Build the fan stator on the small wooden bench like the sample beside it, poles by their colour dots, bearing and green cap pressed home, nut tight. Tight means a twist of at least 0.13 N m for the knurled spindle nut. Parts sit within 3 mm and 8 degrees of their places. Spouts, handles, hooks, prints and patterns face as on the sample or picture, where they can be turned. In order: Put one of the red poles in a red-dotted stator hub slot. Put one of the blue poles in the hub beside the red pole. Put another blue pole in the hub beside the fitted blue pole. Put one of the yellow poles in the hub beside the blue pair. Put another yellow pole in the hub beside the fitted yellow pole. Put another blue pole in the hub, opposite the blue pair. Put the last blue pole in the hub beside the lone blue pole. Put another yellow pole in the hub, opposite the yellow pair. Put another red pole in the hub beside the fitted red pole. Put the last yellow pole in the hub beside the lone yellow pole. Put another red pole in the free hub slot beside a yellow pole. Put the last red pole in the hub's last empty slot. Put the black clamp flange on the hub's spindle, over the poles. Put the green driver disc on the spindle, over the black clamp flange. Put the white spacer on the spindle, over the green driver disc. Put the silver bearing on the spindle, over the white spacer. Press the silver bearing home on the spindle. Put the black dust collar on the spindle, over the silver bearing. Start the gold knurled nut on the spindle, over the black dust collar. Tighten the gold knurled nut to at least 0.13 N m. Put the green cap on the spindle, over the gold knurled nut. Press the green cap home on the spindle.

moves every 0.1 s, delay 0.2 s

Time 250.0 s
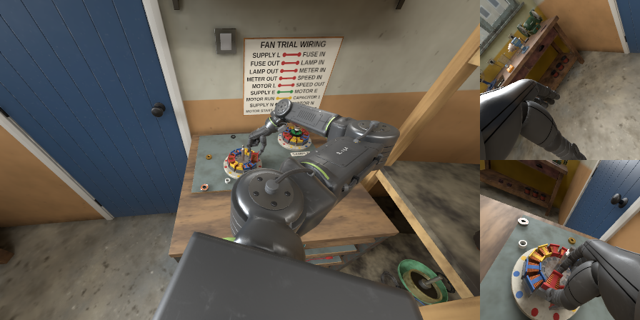C543 R521615385494597475403500523014t513521604i513558605m506538553r491536547l482535542e578560328 L382586195500600500597500476081t513510603i518411604m503410605r489410602l476412586e446515132 E425543

R501506499
R500505499
R500505499
R499505499
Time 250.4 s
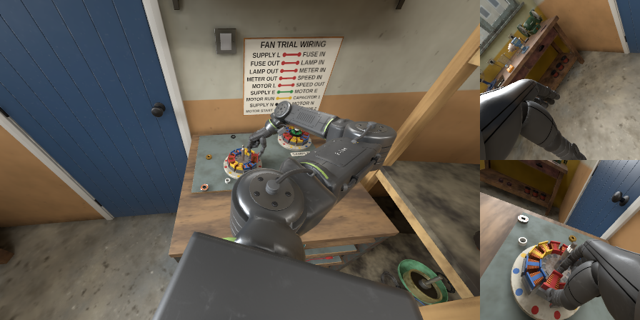C543 R522617385495597475403500523014t513521604i513558605m506538553r491536547l482535542e578561328 L382586195500600500597500476081t513510603i518411604m503410605r489410602l476412586e446515132 E425543

R499505499
R500505499
R500505499
R501505499
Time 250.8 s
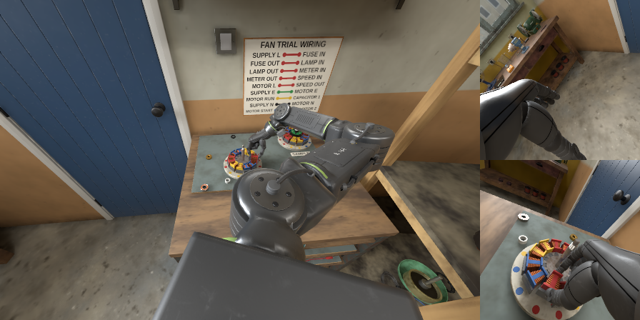C543 R521619386494597475403500522014t513521604i513558605m506538553r491536547l482535542e577562329 L382586195500600500597500476081t513510603i518411604m503410605r489410602l476412586e446515132 E425543

R501506499
R501506499
R500506499
R500506499
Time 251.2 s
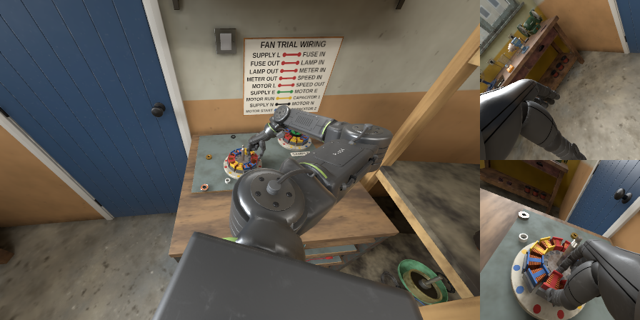C543 R521621386494597475403500523014t513521604i513558605m506538553r491536547l482535542e577563329 L382586195500600500597500476081t513510603i518411604m503410605r489410602l476412586e446515132 E425543

R500506499t500507499i500493499
R501505499t500503500i500497500
R501503499t500499500i501500500
Ri500501500
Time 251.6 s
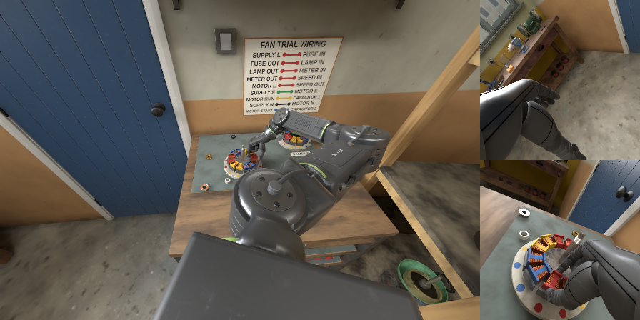C543 R521623386494597475403500523014t513521604i513558605m506538553r491536547l482535542e577564329 L382586195500600500597500476081t513510603i518411604m503410605r489410602l476412586e446515132 E425543

Rt500498500i500502500
Ri500502500
hold
Rt500498500i500501500m500499503r500498502l500499503
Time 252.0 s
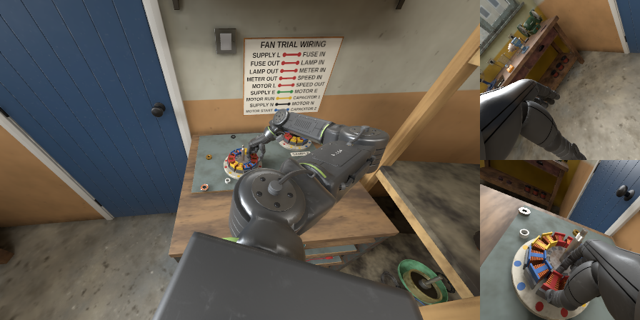C543 R521624386494597475403500523017t512519604i513560606m506538553r491536547l482535542e577564329 L382586195500600500597500476081t513510603i518411604m503410605r489410602l476412586e446515132 E425543

Ri500501500m500499506r501498503
R500497499i500501500m500499506r500499505l501498505
R501491499m500500505r500500504l500499502
R501482499501501500500m500500504r500500503l500500501
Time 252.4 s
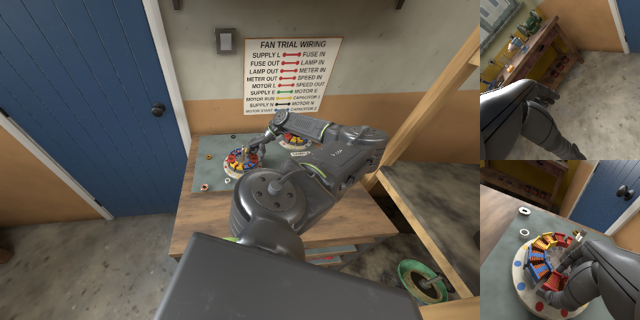C543 R521624386495597475403500523019t512517604i513561606m506536557r492534550l481534545e577564329 L382586195500600500597500476081t513510603i518411604m503410605r489410602l476412586e446515132 E425543

R501471499503505500500r500499502l500500501
R500461499505509499500r500500502
R498450500507513498500r500500502
R495442501509516497500l500500501
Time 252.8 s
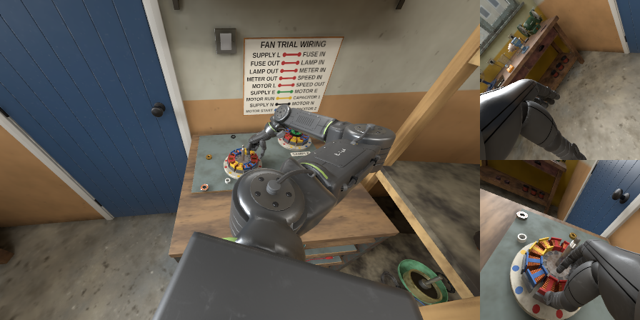C543 R521618386494597476403500525020t512517604i513562606m506536562r492534554l482533547e578562328 L382586195500600500597500476081t513510603i518411604m503410605r489410602l476412586e446515131 E425543

R488438503510518496500l500500501
R481440506510518495500l501500501
R475447509509517495500l501500501
R470458511508516496500
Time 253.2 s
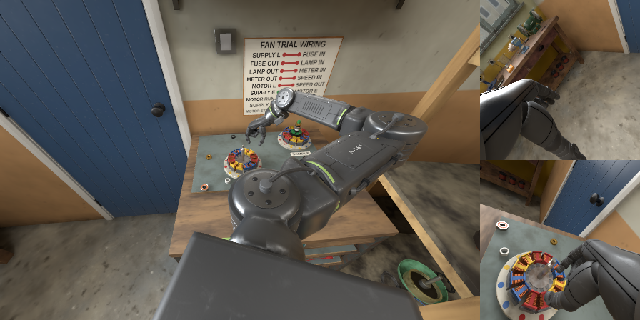C543 R519600387495599487409501542020t512517604i513562606m506536562r492534555l481533549e582552323 L382586195500600500597500476081t513510603i518411604m503410605r489410602l476412586e446515132 E425543

R469472512507513497500l500500501
R472484511506511497500
R479495508504507498500e487479510
R486500505503505499500e490487508
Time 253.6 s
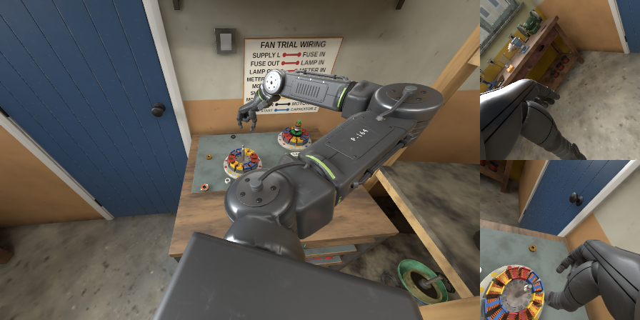C543 R510587391498600497418501557020t512517604i513562606m506536562r492534555l482533550e579540324 L382586195500600500597500476081t513510603i518411604m503410605r489410602l476412586e446515132 E425543

Re495494504
hold
hold
hold
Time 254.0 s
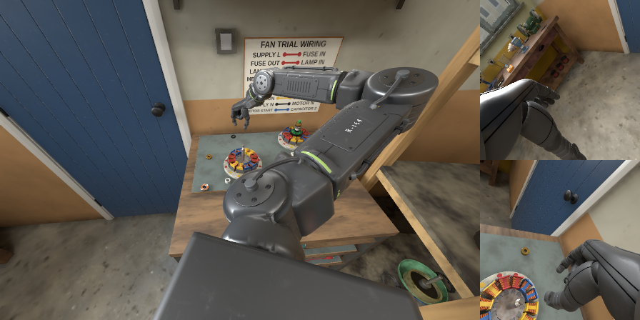C543 R505586393500600500421500561020t512517604i513562606m506536562r492534555l482533550e576534327 L382586195500600500597500476081t513510603i518411604m503410605r489410602l476412586e447515132 E425543

hold
R502500503501502500500
R508502513503507500500
R517505530508514501500
R530507549514522503500e493488503
R543505564520527504500e490483504
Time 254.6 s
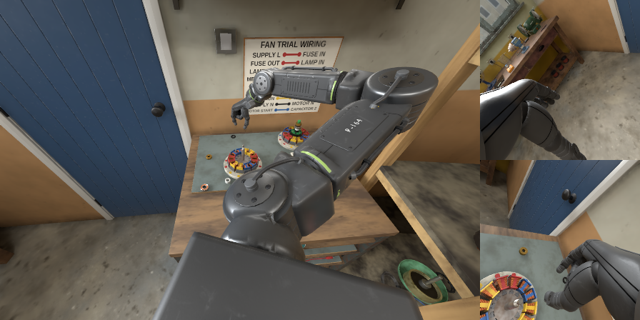C543 R506587394500600501422499563020t512517604i513562606m506536562r492534555l482533550e575534327 L382586195500600500597500476081t513510603i518411604m503410605r489410602l476412586e447515132 E425543

R555501572526527506500e488481505
R562494570529521507500e485478506
R563488559529512508500e483475507
R559484542524500507500e481476507
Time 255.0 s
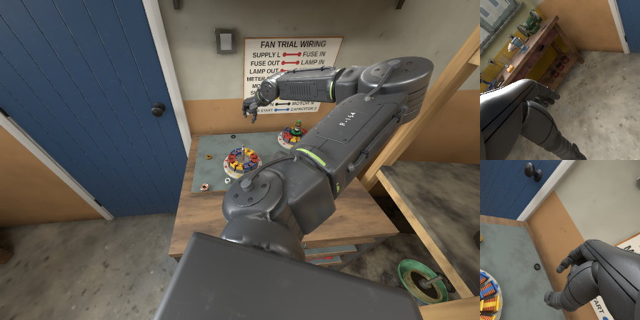C543 R517589413498598519442483580020t512517604i513562606m506536562r492534555l482533550e573530328 L382586195500600500597500476081t513510603i518411604m503410605r489410602l476412586e447515132 E425543

R553486521515490505500e481478507
R547492499503482502500e484484506
R542500481491480500500e485486505
R539505469482482497500e484486505
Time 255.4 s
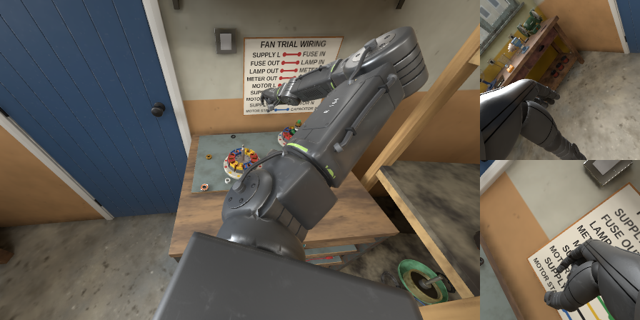C543 R535585431492589545450457575020t512517604i513562606m506536562r492534555l482533550e566522330 L382586195500600500597500476081t513510603i518411604m503410605r489410602l476412586e447515132 E425543

R535506465477486496500e485488505
R529505468478491495500e488491504
R520502476484495496500
hold
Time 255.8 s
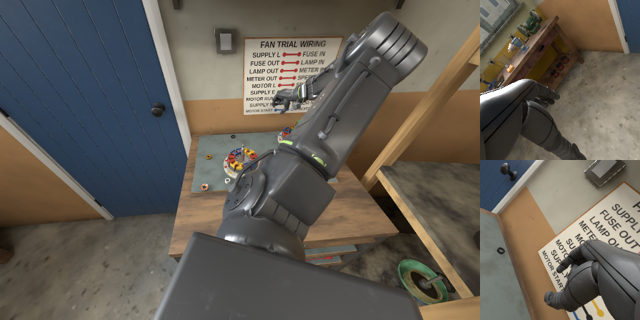C543 R548586423485594531435467568020t512517604i513562606m506536562r492534555l482533550e562518332 L382586195500600500597500476081t513510603i518411604m503410605r489410602l476412586e446515132 E425543

hold
hold
hold
hold
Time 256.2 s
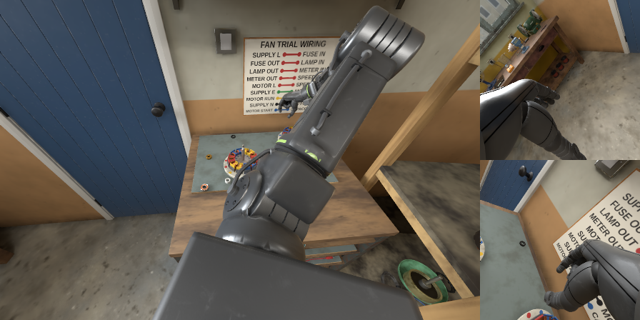C543 R553587417487598517431479569020t512517604i513562606m506536562r492534555l482533550e560516332 L382586195500600500597500476081t513510603i518411604m503410605r489410602l476412586e446515132 E425543

hold
R506503496498501501500
R512506493497503501500
R521512489494505502500
R529516486492508504500
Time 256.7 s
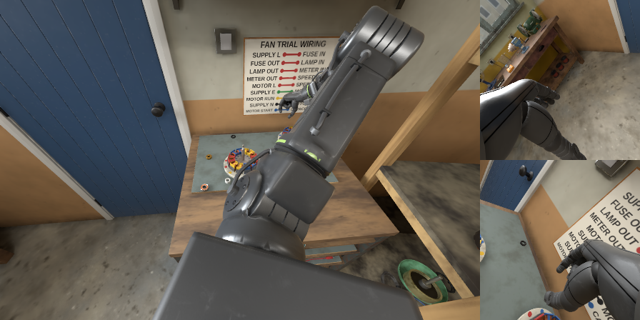C543 R554587417487598516431480570020t512517604i513562606m506536562r492534555l482533550e560516332 L382586195500600500597500476081t513510603i518411604m503410605r489410602l476412586e447515132 E425543

R538523482489510505500
R545528478487512507500
R550533476486514508500
R552536475486515508500
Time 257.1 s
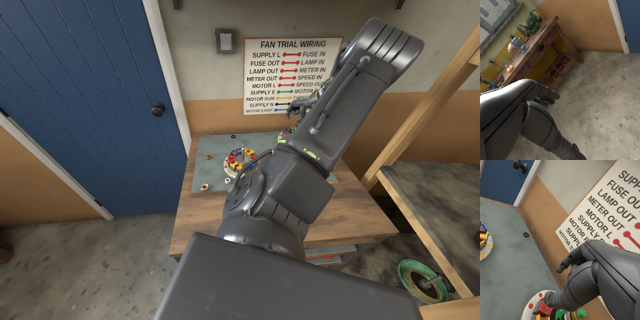C543 R563593412484598508438484577020t512517604i513562606m506536562r492534555l482533550e562519332 L382586195500600500597500476081t513510603i518411604m503410605r489410602l476412586e447515132 E425543

R551540476486515509500
R549541477487515509500e524547497
R543542479488514510500e525553493
R536542482489514509500e524555492
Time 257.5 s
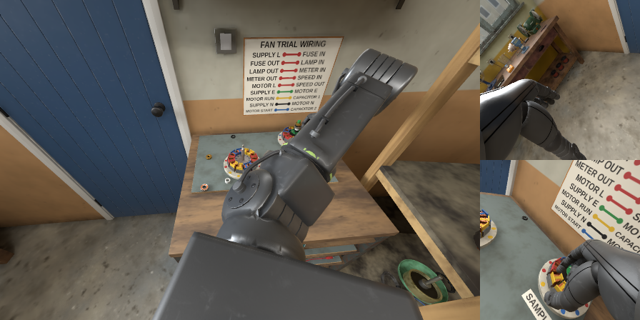C543 R579605405474597496453491588020t512517604i513562606m506536562r492534555l482533550e567529333 L382586195500600500597500476081t513510603i518411604m503410605r489410602l476412586e446515132 E425543

R526539486491511507500e519552492
R518535491493509505500e512546493
R510527495e506533494
R505519497498503501500e504523497
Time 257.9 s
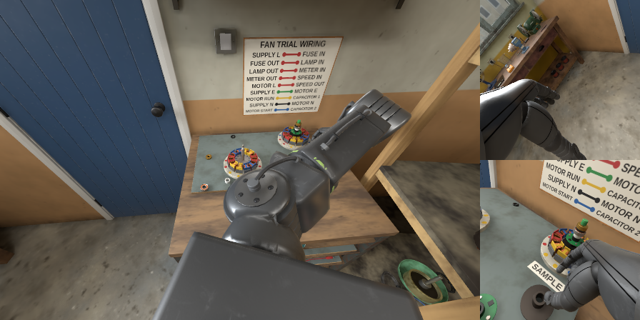C543 R590618399463592489466498594020t512517604i513562606m506536562r492534555l482533550e575546331 L382586195500600500597500476081t513510603i518411604m503410605r489410602l476412586e446515132 E425543

R502510498
hold
hold
hold
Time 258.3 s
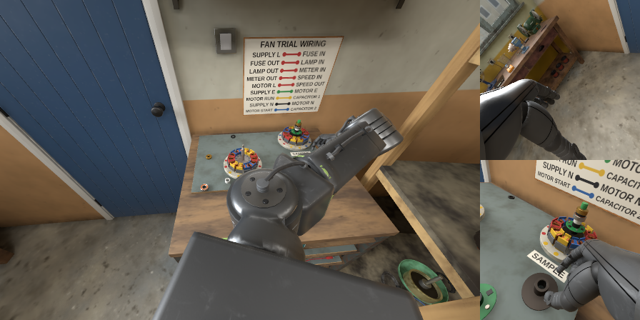C543 R592624398461591488470500595020t512517604i513562606m506536562r492534555l482533550e577555330 L382586195500600500597500476081t513510603i518411604m503410605r489410602l476412586e446515132 E425543

hold
hold
R499499500
hold
R499500500
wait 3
R496507498
R492514497e503503493
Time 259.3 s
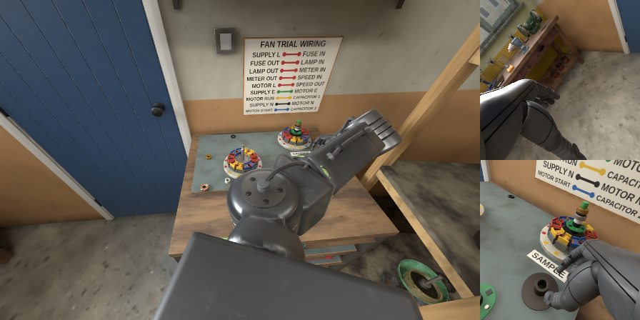C543 R592624399461591488470500595020t512517604i513562606m506536562r492534555l482533550e577556330 L382586195500600500597500476081t513510603i518411604m503410605r489410602l476412586e446515132 E425543

R489518496e505505494
R490516497e505507494
R493512497e504506494
R495509498t501502500i500497500e503506496
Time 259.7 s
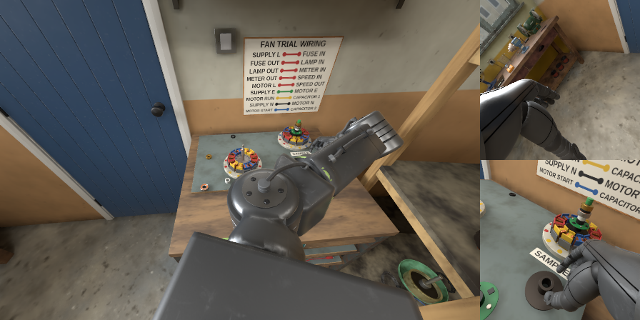C543 R590628398461591488470500595020t512517604i513562606m506536562r492534555l482533550e577557329 L382586195500600500597500476081t513510603i518411604m503410605r489410602l476412586e446515132 E425543

Rt501508500i500491500e503505495
R499503499t500507500i500492500
Rt500505499i500494498m500500499r500500499l500500499
Rt500508498i501491497m500500497r500500497l500500498
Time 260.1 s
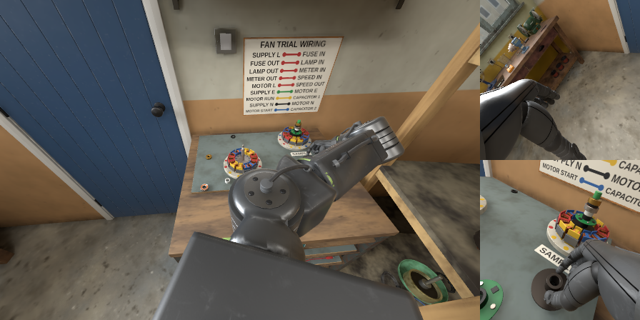C543 R588632398461591488470500595015t513519604i513559606m506536562r492534555l482533550e579559327 L382586195500600500597500476081t513510603i518411604m503410605r489410602l476412586e446515132 E425543

Rl501500498
Ri501493498m500500497l501501498
Rt501508498m500500497r500500498l501501498
Rr500500498l500500498
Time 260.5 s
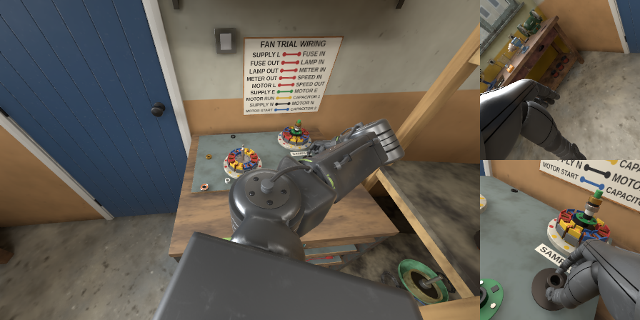C543 R588632398461591488470500595010t513523604i513555605m506536560r492534553l482533548e579559327 L382586195500600500597500476081t513510603i518411604m503410605r489410602l476412586e446515132 E425543

R499496499m500500497r500500498l500500498
R499489499
R496479499500498500500m500500497r500500498l500500498
R491468499500495500500
R481458498500490500500
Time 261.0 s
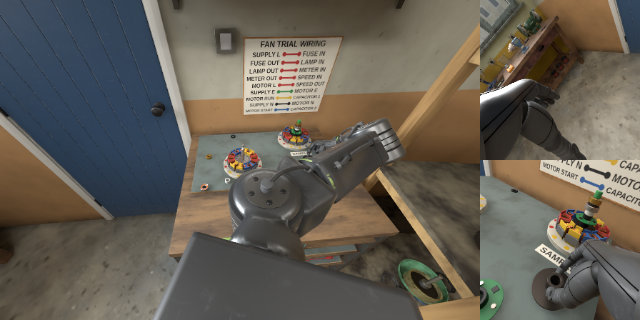C543 R588631397461591488470500595010t513523604i513555605m506537556r492534550l482534545e579558326 L382586195500600500597500476081t513510603i518411604m503410605r489410602l476412586e446515132 E425543

R469452496500486500500m500501499r500501498l500501499
R457451495500483501500
R447454494500481501500
R439460494500480501500
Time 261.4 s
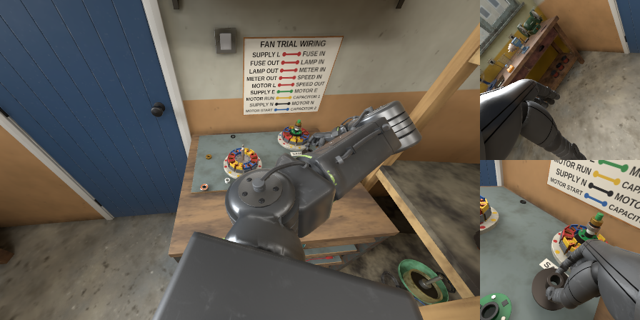C543 R583620397463592484462500592010t513523604i513555605m506537553r492534548l482534544e579547326 L382586195500600500597500476081t513510603i518411604m503410605r489410602l476412586e446515132 E425543

R435465493500480501500
R432470493500480501500r500501499
R430475492500480501500
R429479492500480501500e484478507
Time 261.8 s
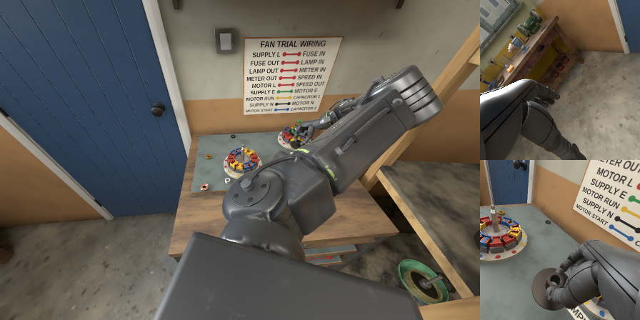C543 R565606395467592477443500582011t513523604i513555605m506537553r492535547l482535543e576533325 L382586195500600500597500476081t513510603i518411604m503410605r489410602l476412586e446515132 E425543

R428483492500481501500e484483510
R427486492500481501500e483487513
R427489493500481501500e481491516
R430493492500481501500
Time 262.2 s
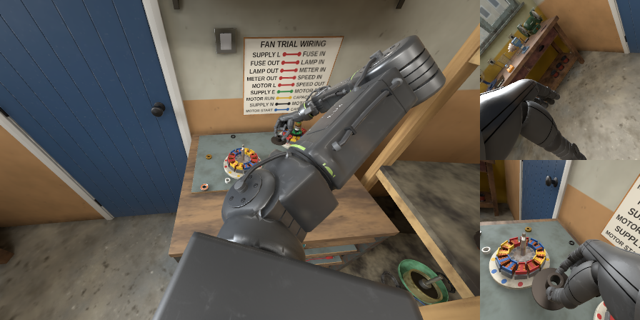C543 R543599392473592470426501568011t513523604i513555605m506538553r492535547l482535543e570524327 L382586195500600500597500476081t513510603i518411604m503410605r489410602l476412586e447515132 E425543

R435497493500483501500
R446502494500486501500
R458508495500489501500
R472511496500493501500
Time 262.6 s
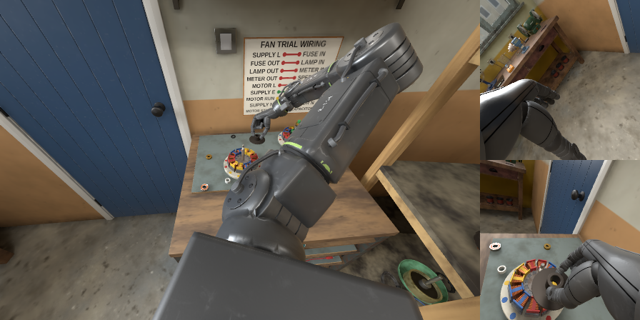C543 R520597390480592465414501551011t513523604i513555605m506538553r492535547l482535543e564521332 L382586195500600500597500476081t513510603i518411604m503410605r489410602l476412586e447515132 E425543

R485511497500496501500
R494508498
hold
hold
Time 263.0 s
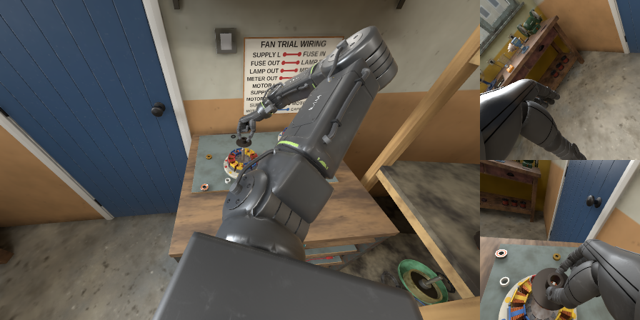C543 R509600388483591463409500542011t513523604i513555605m506538553r492535547l482535543e560523337 L382586195500600500597500476081t513510603i518411604m503410605r489410602l476412586e447515132 E425543

R501500499
hold
R501499499
hold
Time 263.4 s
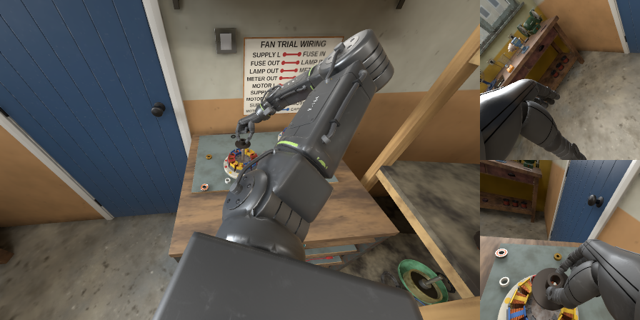C543 R508601388483591463409500542011t513523604i513555605m506538553r492535547l482535543e559524338 L382586195500600500597500476081t513510603i518411604m503410605r489410602l476412586e447515132 E425543

hold
hold
R502498498
hold
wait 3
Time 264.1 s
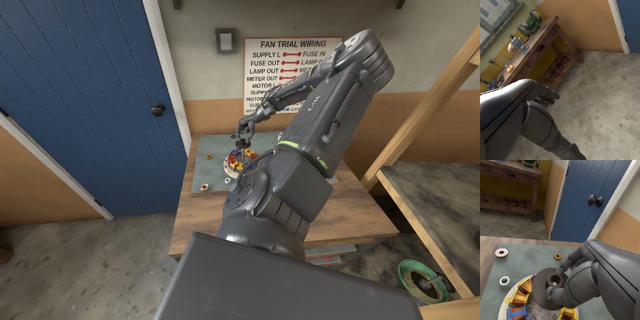C543 R509601388483591463409500542011t513523604i513555605m506538553r492535547l482535543e560524338 L382586195500600500597500476081t513510603i518411604m503410605r489410602l476412586e447515132 E425543

R501502499
R501506499
R501510499
R500511499
R500512499
R501513499
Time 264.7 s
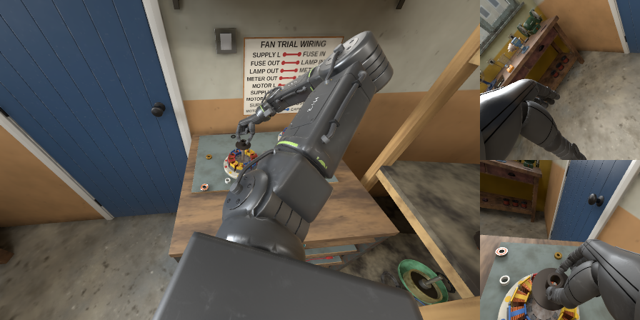C543 R509603388483591463409500542011t513523604i513555605m506538553r492535547l482535543e560525338 L382586195500600500597500476081t513510603i518411604m503410605r489410602l476412586e447515132 E425543

R501515499
R501518499
R501523498
R500528498
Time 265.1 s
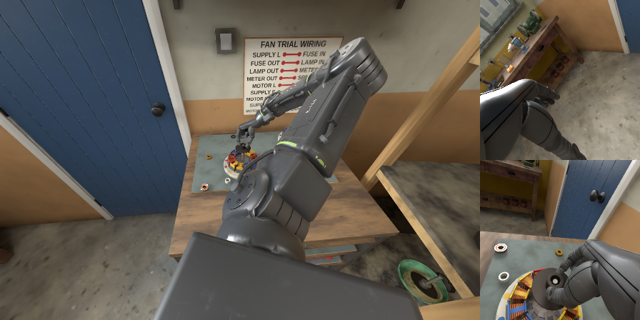C543 R509607388483591463409500542011t513523604i513555605m506538553r492535547l482535543e559527340 L382586195500600500597500476081t513510603i518411604m503410605r489410602l476412586e447515132 E425543

R501529499
R501527499
R501521499e500516506
R500516499t500506499i501495499
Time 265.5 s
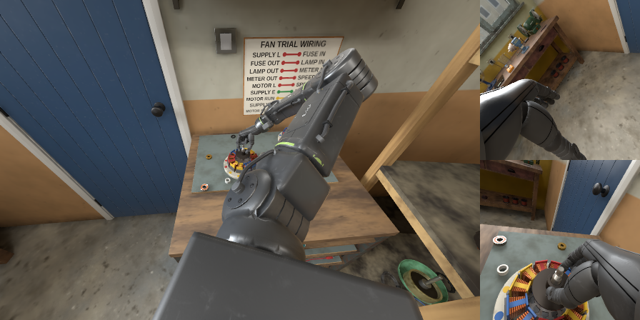C543 R509616388483591463409500542011t513523604i513555605m506538553r492535547l482535543e559532342 L382586195500600500597500476081t513510603i518411604m503410605r489410602l476412586e447515132 E425543

R501509499t500502500i500498500
Rt500499500i500501500
R501501498t500499500i500501500
Rt500498500i500502500
